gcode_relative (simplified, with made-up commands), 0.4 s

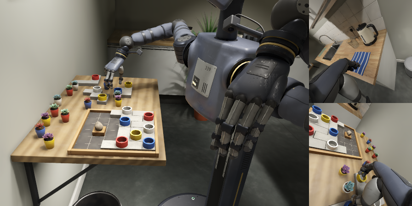R 340 -452 955, 1 0 -100, 82 58 0, 60, tips 15 9 124, 24 84 125, 6 84 125, -10 41 66, -22 39 60. L 316 412 1191, 0 0 -100, -90 -44 0, 96, tips 15 12 123, 21 -106 124, 4 -106 125, -13 -107 122, -28 -104 102. Camera 591 691 1410, -35 -83 -43, -93 36 6

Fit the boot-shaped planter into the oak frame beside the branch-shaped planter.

T1 G91 G1 X-24.3 Y-51.0 Z-24.5 A0.4 B0.0 C-1.5 S60.3
